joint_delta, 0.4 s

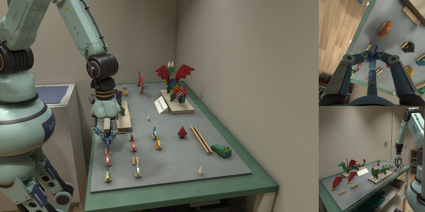R joints 34 29 115 5 32 -46, 361 -253 67, 0 0 -100, 99 13 0, 3, tips 0 -11 147, 6 6 145, -7 6 145. Torso joints 310. Base. Camera 449 -1036 514, 11 91 -39, 99 -11 1

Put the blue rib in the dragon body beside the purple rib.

R445418531474554414497t500514493i492489493m508489493
